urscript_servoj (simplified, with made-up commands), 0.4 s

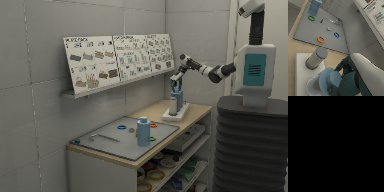R joints 47 44 57 66 -98 -67, 513 -504 203, 0 0 -100, 60 80 -1, 20, tips 16 22 124, 16 70 125, 7 44 69, -10 40 62, -21 40 56. Torso joints 425. Base. Camera 16 1504 654, 34 -91 -24, -94 -35 0
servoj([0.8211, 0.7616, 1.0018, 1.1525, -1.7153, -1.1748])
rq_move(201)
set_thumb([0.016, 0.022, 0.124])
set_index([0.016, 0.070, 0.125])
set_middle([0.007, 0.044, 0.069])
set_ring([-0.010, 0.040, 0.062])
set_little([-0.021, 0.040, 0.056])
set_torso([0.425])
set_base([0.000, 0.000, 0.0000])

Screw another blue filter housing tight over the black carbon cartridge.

servoj([0.4477, 0.8730, 1.4802, 1.0402, -1.3455, -0.3124])
rq_move(241)
set_thumb([0.017, 0.038, 0.120])
set_index([0.017, 0.054, 0.121])
set_middle([0.007, 0.044, 0.065])
set_ring([-0.009, 0.040, 0.058])
set_little([-0.021, 0.040, 0.053])
set_base([0.000, 0.000, -0.0001])
